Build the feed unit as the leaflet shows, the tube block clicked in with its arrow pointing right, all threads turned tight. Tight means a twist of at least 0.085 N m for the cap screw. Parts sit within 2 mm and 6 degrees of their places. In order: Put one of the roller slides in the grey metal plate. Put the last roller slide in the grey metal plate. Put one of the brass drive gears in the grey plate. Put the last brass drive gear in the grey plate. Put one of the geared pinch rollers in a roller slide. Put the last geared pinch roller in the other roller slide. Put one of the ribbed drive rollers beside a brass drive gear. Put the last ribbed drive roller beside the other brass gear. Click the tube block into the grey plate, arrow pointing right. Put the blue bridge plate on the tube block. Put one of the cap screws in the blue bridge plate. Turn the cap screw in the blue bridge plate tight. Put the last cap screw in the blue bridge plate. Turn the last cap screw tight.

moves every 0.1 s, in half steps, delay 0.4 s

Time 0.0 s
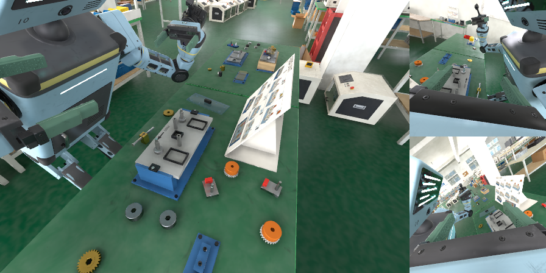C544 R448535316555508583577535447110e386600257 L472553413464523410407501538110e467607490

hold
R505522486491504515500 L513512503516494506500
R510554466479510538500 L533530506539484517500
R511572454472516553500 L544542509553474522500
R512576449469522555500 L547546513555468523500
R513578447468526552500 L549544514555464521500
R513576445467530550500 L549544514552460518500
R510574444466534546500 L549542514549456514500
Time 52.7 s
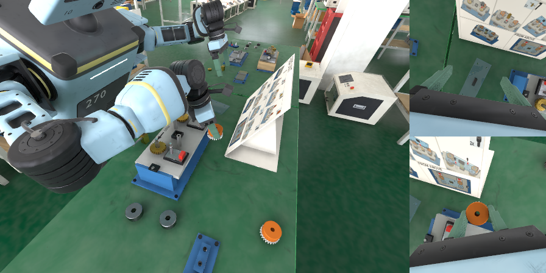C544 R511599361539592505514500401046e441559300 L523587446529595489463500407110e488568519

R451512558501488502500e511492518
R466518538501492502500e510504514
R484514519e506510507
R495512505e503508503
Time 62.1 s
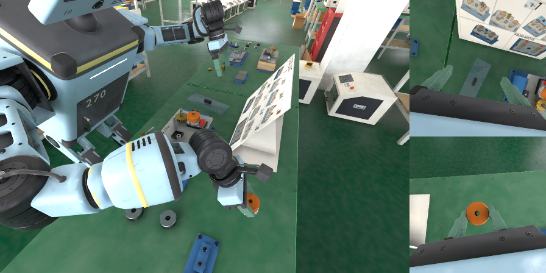C544 R530611304552585490483499401046e429567287 L523587446529595489463500407110e488568519

R432446549501488502500
R430446549500486500500e471470485
R429448552500486500500
R425462553500488500500
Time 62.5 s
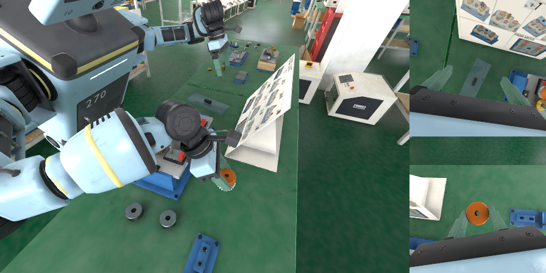C544 R515599316553585495492499400046e420562281 L523587446529595489463500407110e488568519

R424482555500488500500
R422506558500488500500
R424520555500488500500e483500492
R439522543500490500500
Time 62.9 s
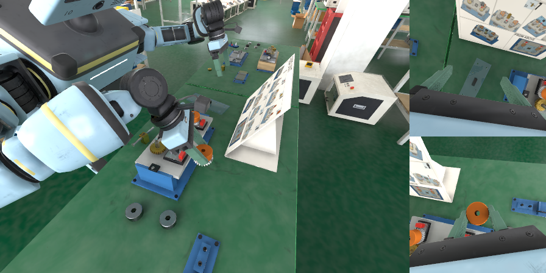C544 R500588327553585500502499400046e414556277 L523587446529595489463500407110e488568519

R458514530502492499500
R479512516
R495508505
R501506502
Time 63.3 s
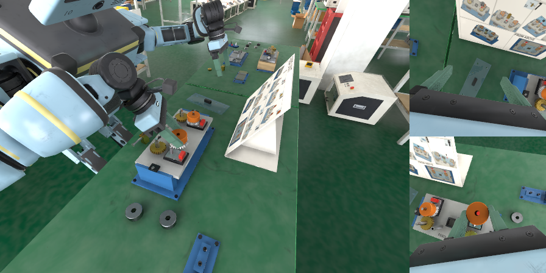C544 R483588339553584504510499401046e410556276 L523587446529595489463500407110e488568519

hold
hold
R500500500
hold
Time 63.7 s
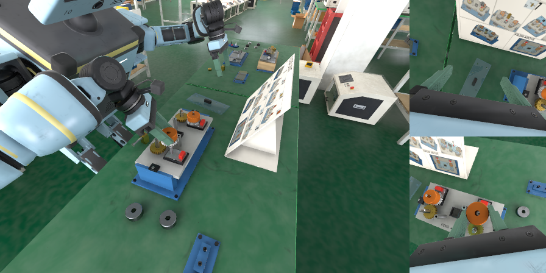C544 R478591343553584507514499401046e409557275 L523587446529595489463500407110e488568519

hold
R500502500501500502500
R499506498
R499512498
R500514500
R500516500
R500516500
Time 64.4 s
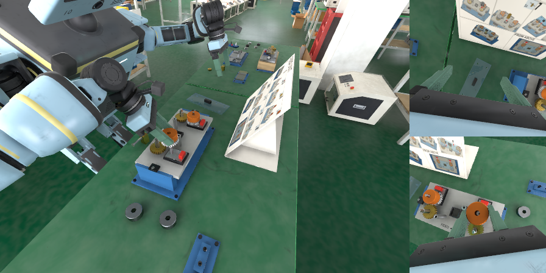C544 R478591343553585507514500401046e409557275 L523587446529595489463500407110e488568519

R500516500
R500514500
R500510500
R500508500
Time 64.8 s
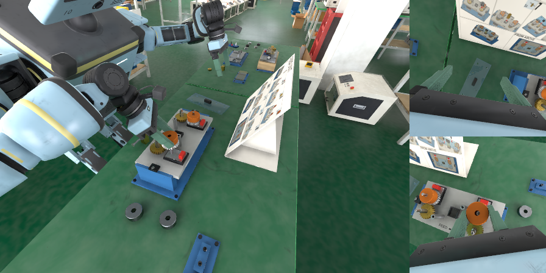C544 R478594343553585507514500401046e409559275 L523587446529595489463500407110e488568519

hold
hold
hold
R500512500
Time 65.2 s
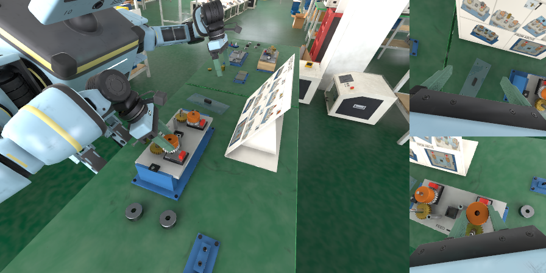C544 R478597343553585507514500401046e409560275 L523587446529595489463500407110e488568519

R500524500
R500524500
R500516500
R500512500
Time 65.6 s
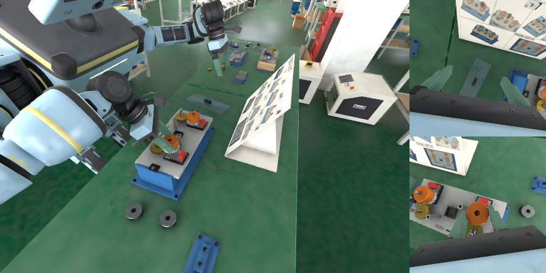C544 R478598343553585507514500401046e409561275 L523587446529595489463500407110e488568519

R500512500e501496502
R500510500e500498500
R500506500
hold
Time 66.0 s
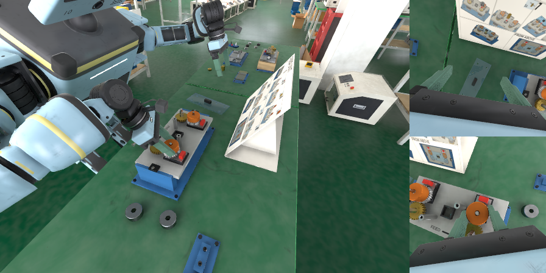C544 R478603343553585507514500401046e409563275 L523587446529595489463500407110e488568519

R500502500501500502500
hold
hold
R500502500500500500510
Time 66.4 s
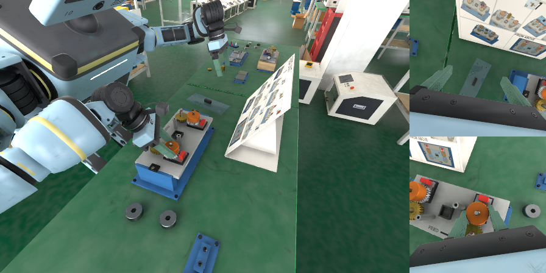C544 R478604343553585507514499401046e409564275 L523587446529595489463500407110e488569519

R500502500500500500508
hold
hold
R500494500
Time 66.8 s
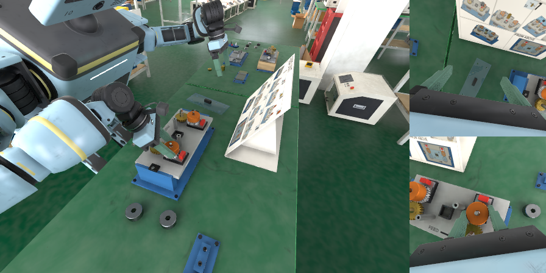C544 R478604343552585507514500401046e409564275 L523587446529595489463500407110e488569519

R500464500
R500434494499502502504
R500436459500510508500
R501460423502518516504
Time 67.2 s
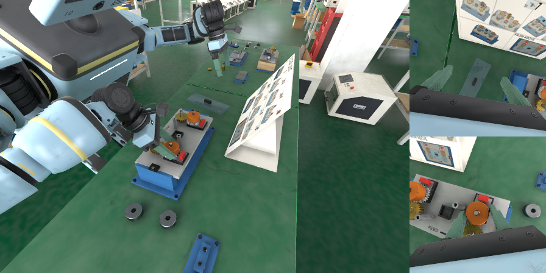C544 R478605343552585507514500401054e409564275 L523587446529595489463500407110e488569519

R501500409503522520500e456492483
R501536411503524520503
R502556413501524518500
R501562417499522519500
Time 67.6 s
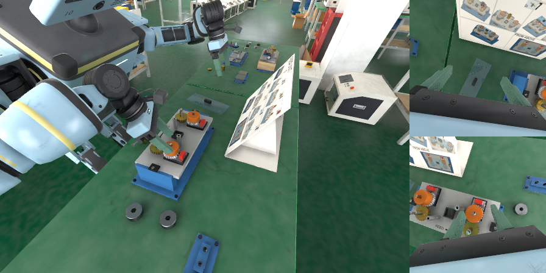C544 R478593337549587505509501400062e407558274 L523587446529595489463500407110e488569519

R499564418498522517500
R500562421499520513500
R500550438499516511500
R501534458498510507503
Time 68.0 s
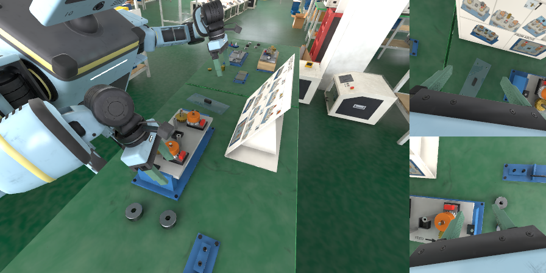C544 R478601317536593499491503400065e399560271 L523587446529595489463500407110e488569519

R501518479e498498501
R500510494
R500506500
hold
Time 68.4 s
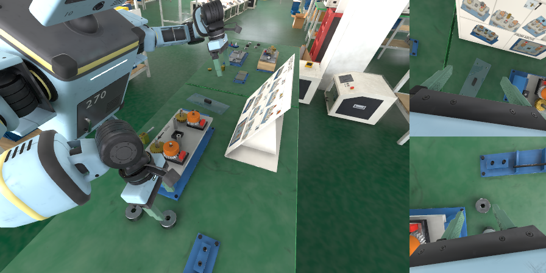C544 R477613302526596495477501403065e396564270 L523587446529595489463500407110e488569519

hold
hold
R499524498500502500500
R499548498
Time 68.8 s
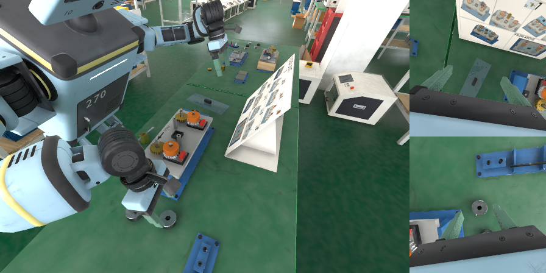C544 R477615301526596494477500403068e395564270 L523587446529595489463500407110e488568519

R498556501
R498552501
R500542500
R500532500
R500522500
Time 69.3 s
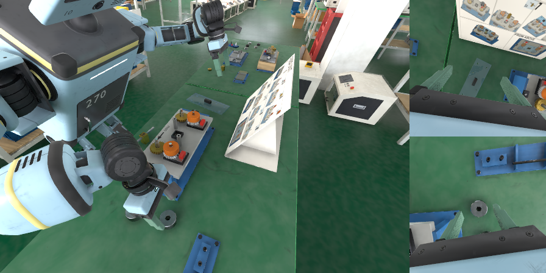C544 R477620300525597494476500403068e395566270 L523587446529595489463500407110e488568519

R500516500
R500508500
hold
hold
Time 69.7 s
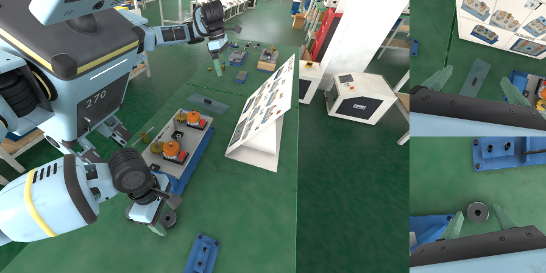C544 R477630300525596493476500403068e395570270 L523587446529595489463500407110e488568519

R501500502501500502464
hold
hold
R500500500
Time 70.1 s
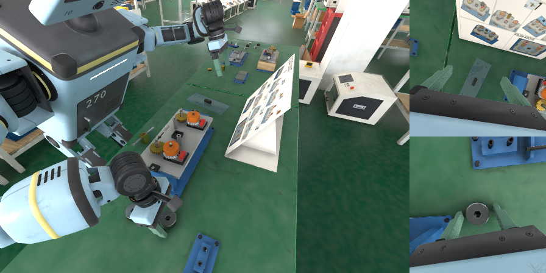C544 R477632300525596493476500403068e395571270 L523587446529595489463500407110e488568519

hold
hold
R499464502
R498430509e497472497
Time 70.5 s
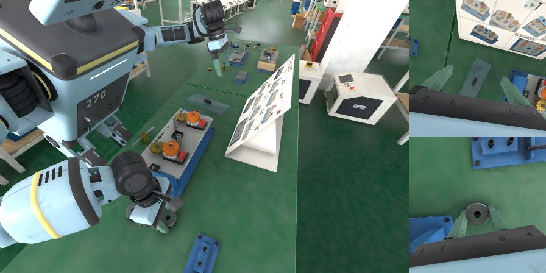C544 R477632300525597493476500403046e395571271 L523587446529595489463500407110e488568519

R494414531e506464498
R487414553e517466502
R482418567e527470507
R481420571500502500500e534468512
R483424571e539462515
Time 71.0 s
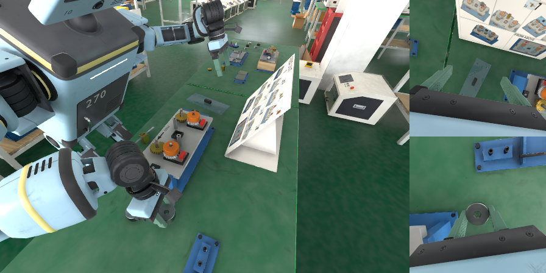C544 R477623302525597494476500403046e395568270 L523587446529595489463500407110e488568519

R483426571
R483424571
R481428575
R480456582498500501500
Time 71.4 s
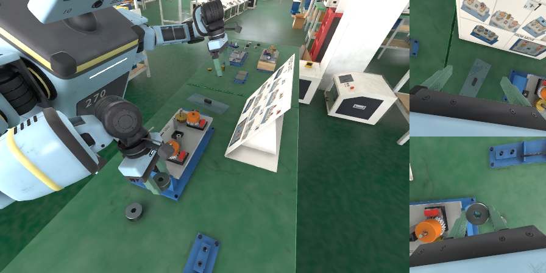C544 R473605317525597493475500403046e400561272 L523587446529595489463500407110e488568519

R480486588
R483508571e547486529
R487516547
R494514524
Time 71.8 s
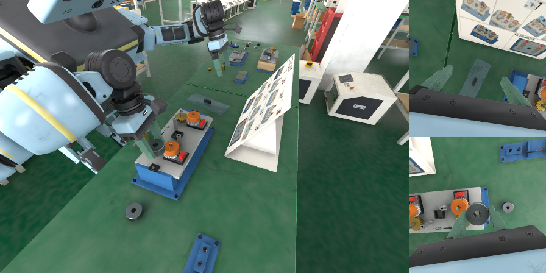C544 R470589333525597493475500403046e410553276 L523587446529595489463500407110e488568519

R500510508
hold
R500502500
hold
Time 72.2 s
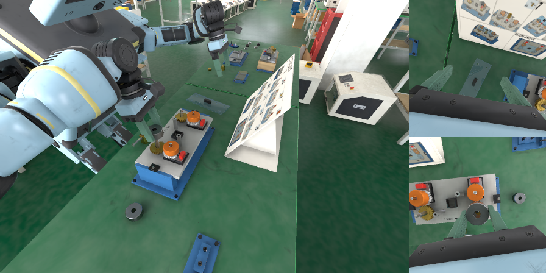C544 R467591347525597492475499403046e421550282 L523587446529595489463500407110e488569519

hold
hold
R498502501502500499500
R498506501
R498510501
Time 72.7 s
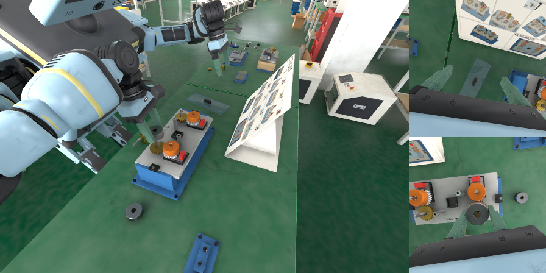C544 R467593347525597493475499403046e422551282 L523587446529595489463500407110e488569519

R498512501
R500516500
R500518500
R500516500
R500512500
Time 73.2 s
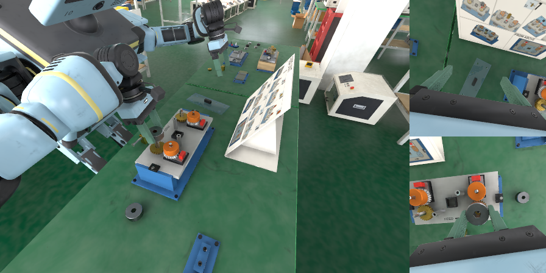C544 R466594347525597494475500403046e421552282 L523587446529595489463500407110e488569519

R500508500
R500506500
hold
hold
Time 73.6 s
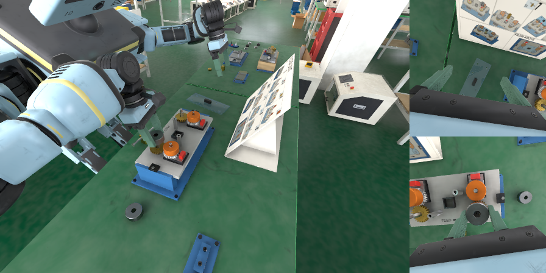C544 R466598347525597493475500403046e421554282 L523587446529595489463500407110e488569519

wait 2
R500512500502500499500
R500524500
R504526499500502500500
R502514499
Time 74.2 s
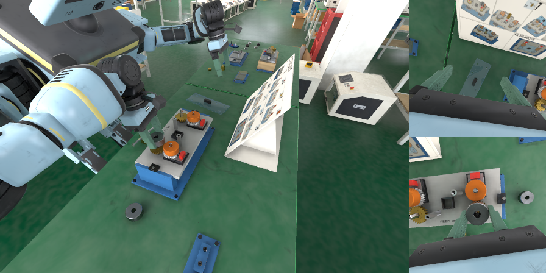C544 R466600347525597493475500403046e421555282 L523587446529595489463500407110e488569519

hold
hold
hold
R504500499500500500510
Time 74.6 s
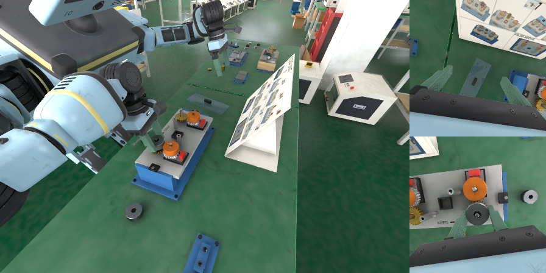C544 R466604348524597494474500403046e421557281 L523587446529595489463500407110e488569519

R504500499500500500508
hold
hold
R498484501
R498452501e499468502
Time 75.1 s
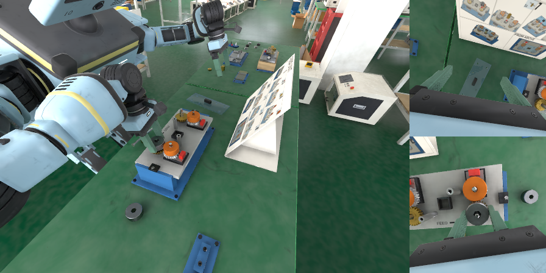C544 R466604347524597494474500403053e421558281 L523587446529595489463500407110e488569519

R494438477500502500503
R482448441498504501500
R474478416500506500505
R470518411500508500500
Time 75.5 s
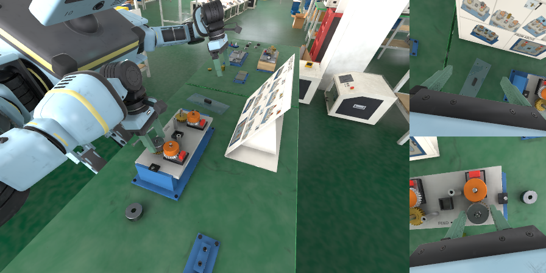C544 R466601347525597494474501403054e421557282 L523587446529595489463500407110e488569519

R473546412500508500503
R475558420500506500500e407532471
R475562422498506501500e409528476
R475560422498508501500e413528484
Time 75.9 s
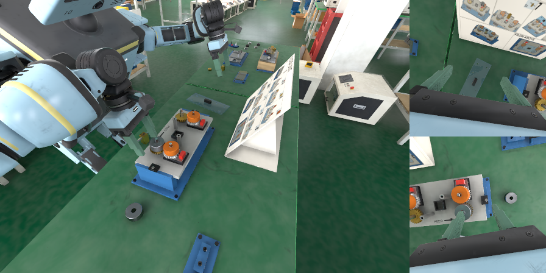C544 R462593334525597493471501404062e410553276 L523587446529595489463500407110e488568519

R477554429500506500500e421518492
R484542448500504500500
R492526471
R497516488
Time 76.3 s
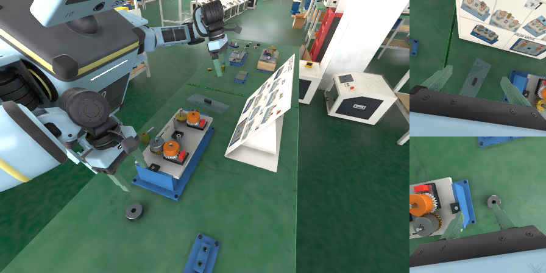C544 R456606316524597491466500406065e390560269 L523587446529595488463500407110e488569519

R499508498
R500504500
hold
hold
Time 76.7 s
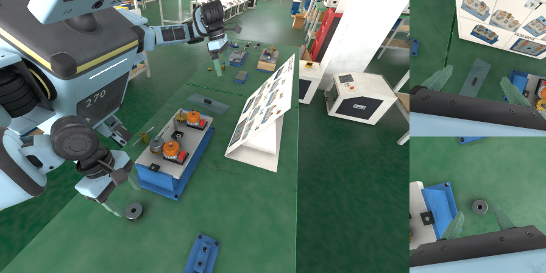C544 R453614306524597491463500407065e377563268 L523587446529595489463500407110e488568519

R500524500
R500546500499502498500
R498554501
R498550501500502500500
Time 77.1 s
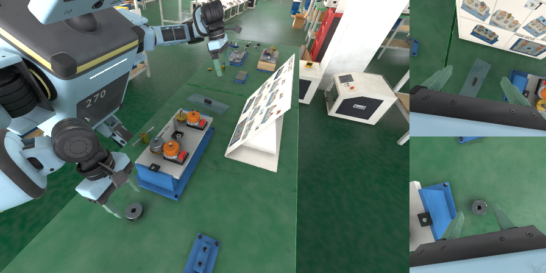C544 R453615306524597491463500407065e377564268 L523587446529595489463500407110e488568519

R500540500
R500532500
R500522500
R500514500
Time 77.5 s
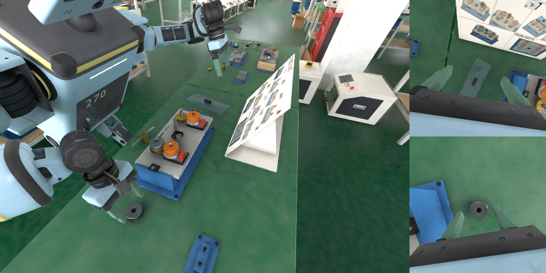C544 R452625306524597490462500407065e376566268 L523587446529595489463500407110e488568519

R500508500
hold
hold
R500500500502500499466
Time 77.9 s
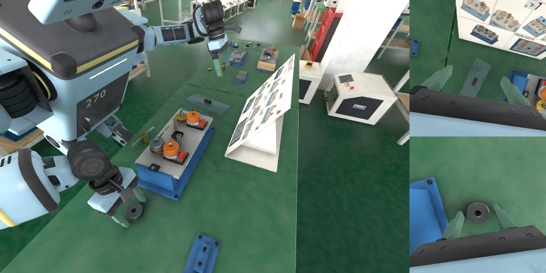C544 R452631306524597490462500408065e377569268 L523587446529595489463500407110e488568519

hold
R500500500500500500500
hold
hold
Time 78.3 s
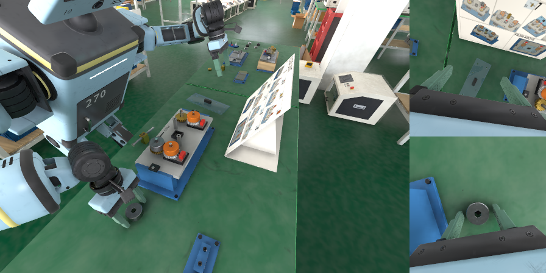C544 R452632306524597490462500408065e377569268 L523587446529595489463500407110e488568519

hold
R505466511
R509432525500502500500
R514414538e542472501
R516410545498504501500e559466505
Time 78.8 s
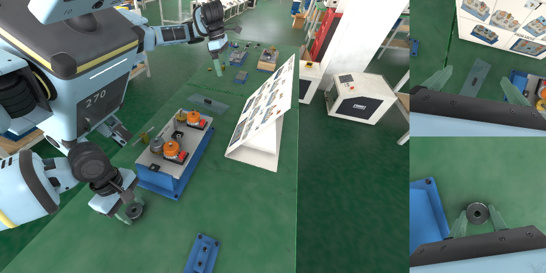C544 R452632306524597490462500408046e377569268 L523587446529595489463500407110e488568519

R517408549e564468506
R518408553500504500500e570462513
R519412557e572460516
R523418562500504500500e581454524
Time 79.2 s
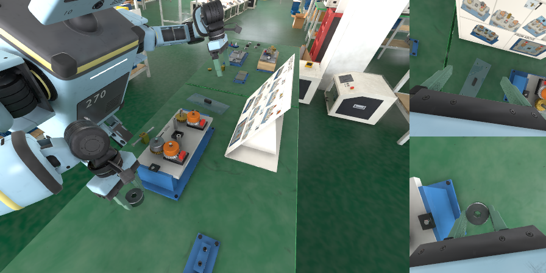C544 R455618312524597490461500408046e382566268 L523587446529595489463500407110e488568519

R527448578e594464533
R532474591500504500500e600474544
R534492597500504500500e603482554
R535498600502504499500e600482565
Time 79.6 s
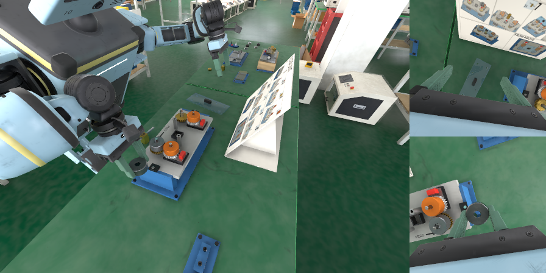C544 R459598324523597489458500409046e396558271 L523587446529595489463500407110e488568519

R533500603e594482573
R533498601500502500500
R532498599500504500500
R535498600
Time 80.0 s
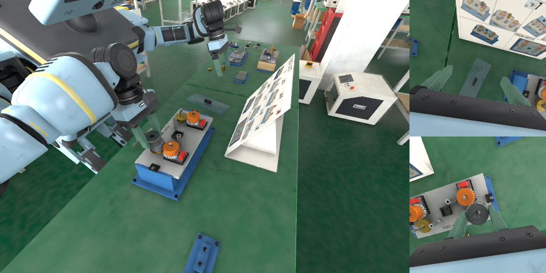C544 R466593344523597488455500410046e418551280 L523587446529595489463500407110e488568519

R534498599502504499500
R531498595
R524498576
R518500551499502498500
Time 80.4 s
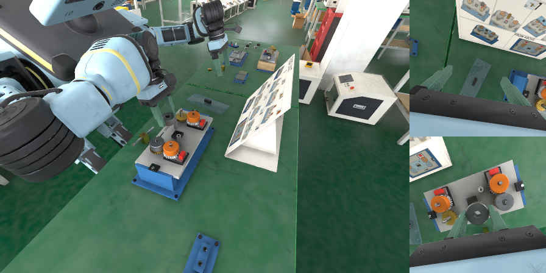C544 R474593366522597488453500412046e438548298 L523587446529595489463500407110e488569519

R510502524
R503504505
R499504498
R499504498
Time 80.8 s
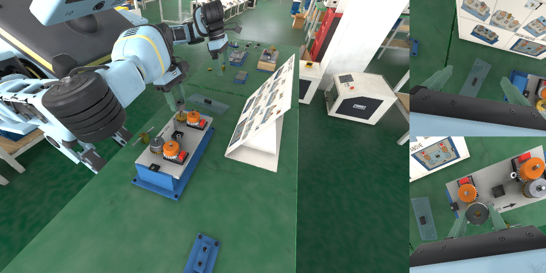C544 R481593385522597488451500413046e450547317 L523587446529595489463500407110e488569519

hold
hold
hold
R498502501
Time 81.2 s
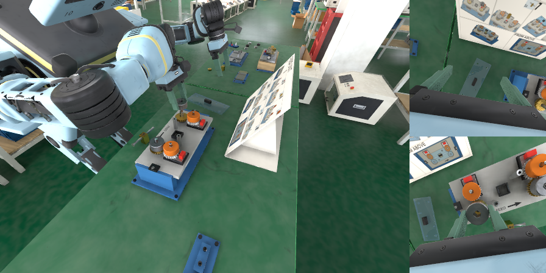C544 R482594387522597487451500413046e452547320 L523587446529595489463500407110e488569519

R499508502498498501500
R501510502
R501512502
R500514500
R500518500
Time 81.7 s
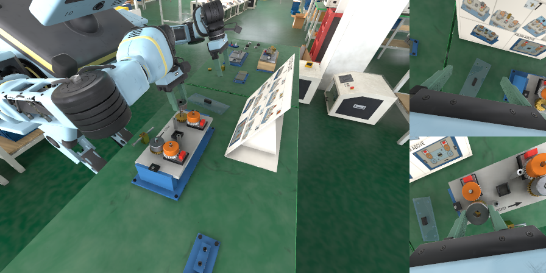C544 R482595387522597487451500413046e452547320 L523587446529595489463500407110e488569519

R500516500
R498512501
R498508501
R500506500
